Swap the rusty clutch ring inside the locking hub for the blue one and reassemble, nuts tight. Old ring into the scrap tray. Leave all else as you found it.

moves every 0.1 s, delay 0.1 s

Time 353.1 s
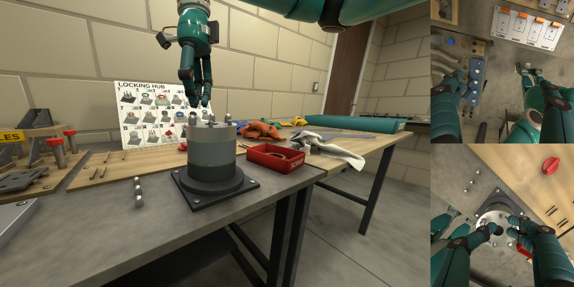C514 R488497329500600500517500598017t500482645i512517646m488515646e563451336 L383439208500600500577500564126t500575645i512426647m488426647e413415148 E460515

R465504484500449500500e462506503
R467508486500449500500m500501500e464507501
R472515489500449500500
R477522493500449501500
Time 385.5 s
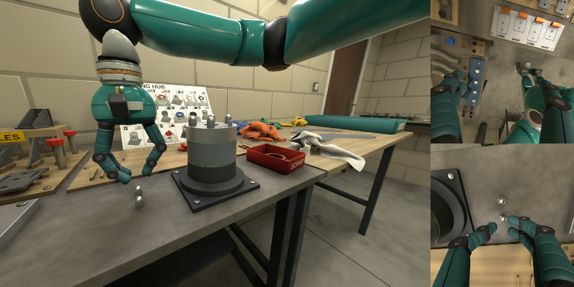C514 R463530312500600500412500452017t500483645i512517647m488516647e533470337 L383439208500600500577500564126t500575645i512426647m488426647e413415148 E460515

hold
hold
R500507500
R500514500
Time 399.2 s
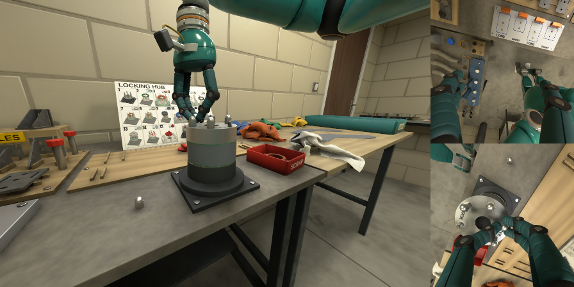C514 R490505329500600500419500559001t500491645i512507646m488509646e563455336 L383439208500600500577500564126t500575645i512426647m488426647e413415148 E460515

R498500500500557500500e498494499
R498499501500557500500
R498499501500558500500
R498500501500558500500
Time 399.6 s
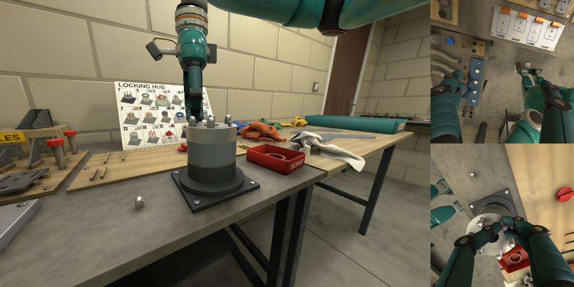C514 R489505329500600500492500600001t500491645i512507646m488509646e563453336 L383439208500600500577500564126t500575645i512426647m488426647e413415148 E460515

R498500501500558500500
R499500501500554500500e500495499
R500500501500533500500
R500499501500512500500
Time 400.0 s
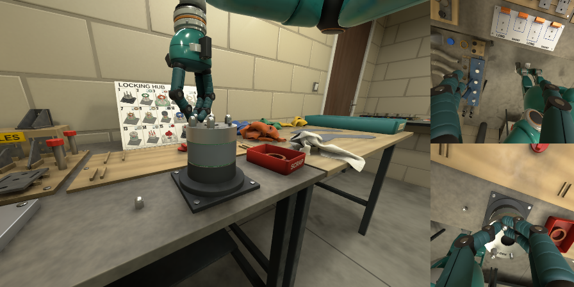C514 R488505329500600499570500571001t500491645i512508646m488510646e562451336 L383439208500600500577500564126t500575645i512426647m488426647e413415148 E460515

hold
hold
R500500500501500500500t500507497i500496498m500495498
R500500500501501500500t500503499i500499499m500498499
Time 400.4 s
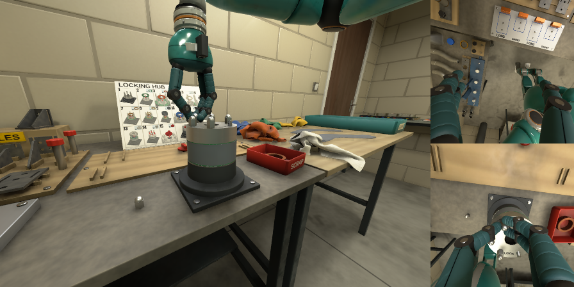C514 R488505329500600499578500563001t500491645i512508646m488510646e562451336 L383439208500600500577500564126t500575645i512426647m488426647e413415148 E460515

R501499501500500500500t500499500i500501500m500501500
R501499501500495500500t500498500i500502500m500502500
R501499500500474500500t500497500i500503500m500504500
R501499500500453500500t500496499i500504500m500505500
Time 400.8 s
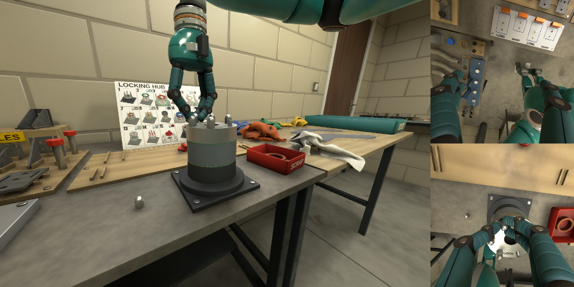C514 R488505329500600500576500565004t500488646i512509646m488511646e562451336 L383439208500600500577500564126t500575645i512426647m488426647e413415148 E460515

R501499500500445500500t500494499i500507500m500506500
R501500500500443499500t500495500m500505500e499500500
R501500500500442499500m500502500
R501500500500442500500
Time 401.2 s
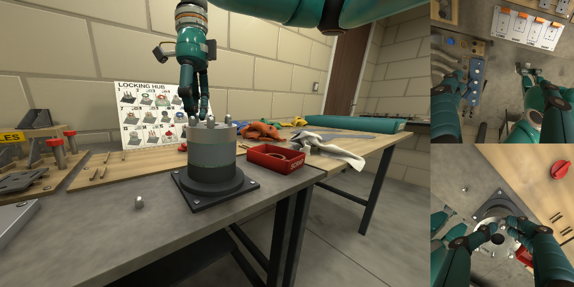C514 R489505329500600500509500600015t500483645i512515646m488517646e562452336 L383439208500600500577500564126t500575645i512426647m488426647e413415148 E460515

R501501500500442500500
R501500500500442500500
R500500501500443500500
R500500501500443500500e500501500
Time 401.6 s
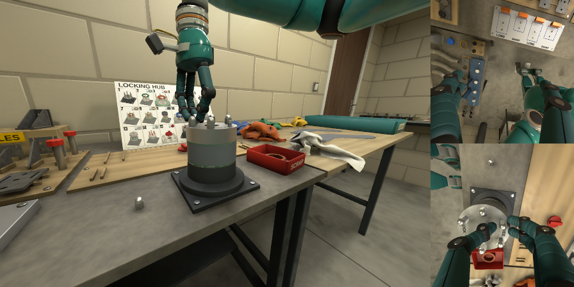C514 R489505329500600500429500571018t500482645i512517646m488517646e563455336 L383439208500600500577500564126t500575645i512426647m488426647e413415148 E460515

R500500501500443500500
R500499501500442500500
R500500501500442499500
R500500501500443499500
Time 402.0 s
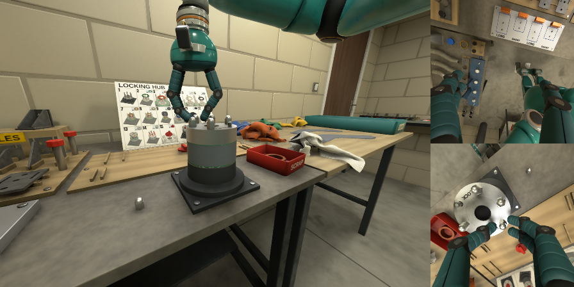C514 R489505330500600500400500491018t500482645i512517646m488517646e563456336 L383440208500600500577500564126t500575645i512426647m488426647e413415148 E460515

R500500501500443500500e500503501
R500500501500442500500
R499500500500442500500
R498499500500442500500e499501500
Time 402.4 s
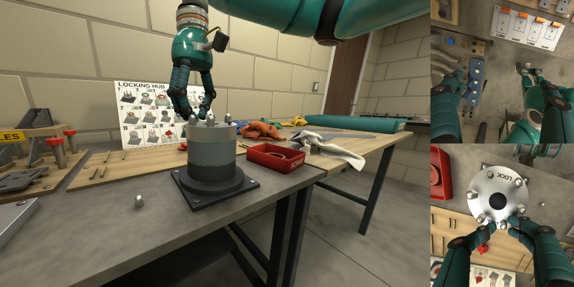C514 R489504330500600500442500418018t500482645i512517646m488517646e562457337 L383439208500600500577500564126t500575645i512426647m488426647e413415149 E460515

R499501500500443500500
R499500500500443500500
R499502500500442500500
R499500500501442500500
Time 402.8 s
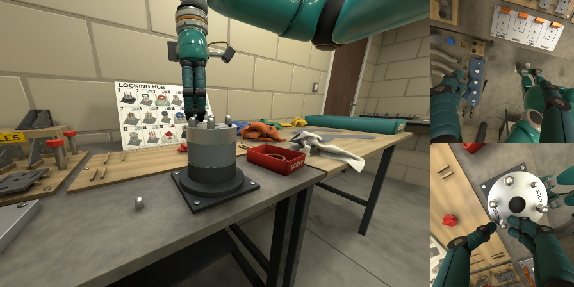C514 R489505330500600500525500403018t500482645i512517646m488517646e561460337 L383439208500600500577500564126t500575645i512426647m488426647e413415148 E460515

R499500500501443500500e499503501
R499501499500447500500t500504500i500497500m500497500
R499501499500466500500t500505500i500496500m500496500
Rm500496500
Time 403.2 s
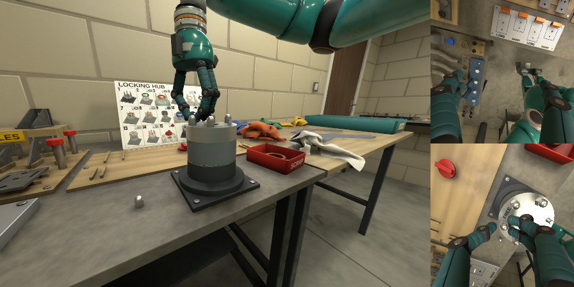C514 R488504330500600500589500455017t500482645i512516646m488517646e560461338 L383439208500600500577500564126t500575645i512426647m488426647e413415149 E460515

Rt500505500i500496500m500496500
Rt500505500i500496500m500496500
Ri500496500m500496500
Rt500505500i500495500m500496500
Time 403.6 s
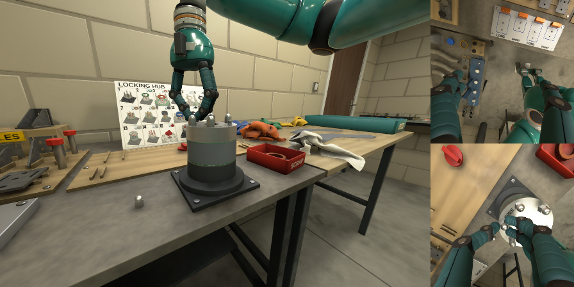C514 R488504330500600500594500465006t500489645i512512646m488512646e560461338 L383439208500600500577500564126t500575645i512426647m488426647e413415148 E460515

Rt500499500i500495500m500501500
Ri500494500m500501500
Rt500502499i500498499m500499499
Rt500507498i500496498m500495499
Rt500510497i500494497m500493498
R500500500500504500500
R501500501500524500500i500493497
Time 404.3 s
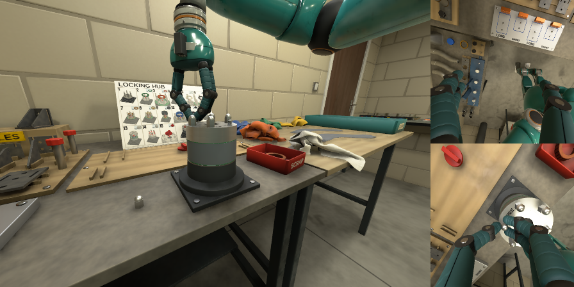C514 R488504330500600500594500465002t500491646i512509647m488510647e560461338 L383439208500600500577500564126t500575645i512426647m488426647e413415148 E460515

R501500501500545500500e502494499
R501500501500555500500
R501500501500557500500
R501500500499558500500
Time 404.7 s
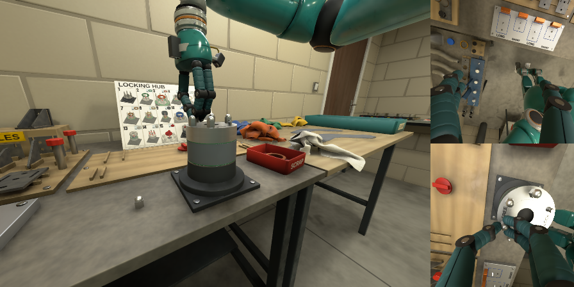C514 R488505330500600501560500420001t500491646i512509647m488510646e561460337 L383439208500600500577500564126t500575645i512426647m488426647e413415148 E460515

R502500500500558501500t500509496m500494498
R501500499500558500500t500508496e503494499
R501500499500558500500t500509496i500493497
R501500499500558500500t500510495i500492497m500493497
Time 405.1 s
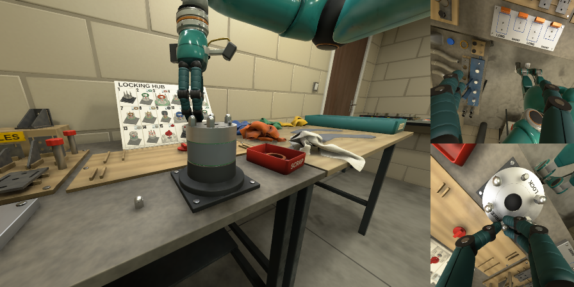C514 R489505331500600500477500403001t500491646i512509647m488509646e562458337 L383439208500600500577500564126t500575645i512426647m488426647e413415148 E460515

R500500498500557500500t500511495
R500500498500557501500e502495499
R500500498500558501500
R499500499500558500500
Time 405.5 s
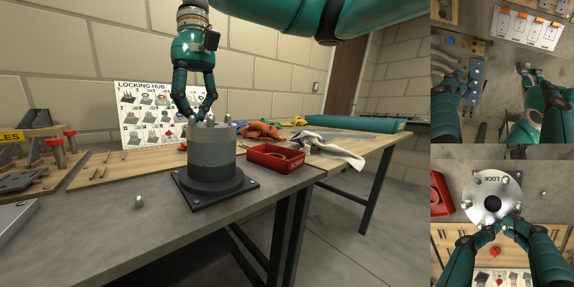C514 R490505330500600500411500455001t500491646i512508647m488509646e563456337 L383439208500600500577500564126t500575645i512426647m488426647e413415148 E460515

R499500499500558500500
R498500499500558501500e501495499
R498500499500558501500
R498500499500557500500
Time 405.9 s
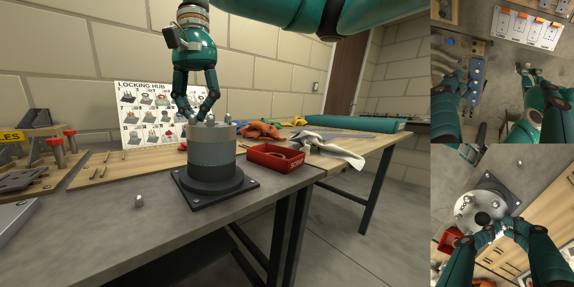C514 R490505329500600500408500540001t500491646i512508647m488509646e563455336 L383438208500600500577500564126t500575645i512426647m488426647e413415149 E460515

R498500500500557500500e500494499
R498500500500558500500
R498500500500558501500
R498500501500558501500
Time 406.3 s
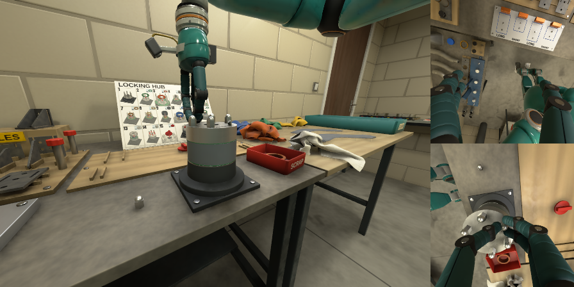C514 R489505329500600500471500596001t500491646i512508647m488509646e562453336 L383439208500600500577500564126t500575645i512426647m488426647e413415148 E460515

R498500501500558500500
R498500501500557500500e499494499
R499500502500553500500
R499500501500534500500
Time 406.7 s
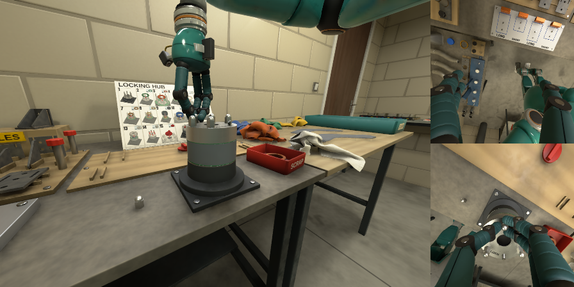C514 R488505329500600500555500584000t500491646i512508647m488509646e562451336 L383439208500600500577500564126t500575645i512426647m488426647e413415148 E460515

R500500501
Rt500510496i500495498m500494498
Rt500509496i500496498m500495498
R500500501500500500500t500507497m500496498
R500500501500501500500t500502499i500498499m500498499
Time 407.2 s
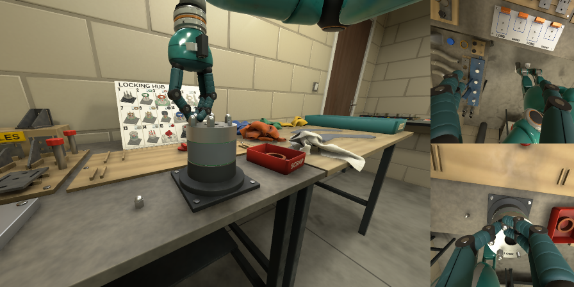C514 R488505329500600500577500564001t500491646i512508647m488509646e562451336 L383439208500600500577500564126t500575645i512426647m488426647e413415148 E460515

Rt500499500i500501500m500501500
R501499501t500498500i500502500m500502500
R501499501500495500500t500497500i500503500m500503500
R501499500500475500500t500496500i500504500m500504500
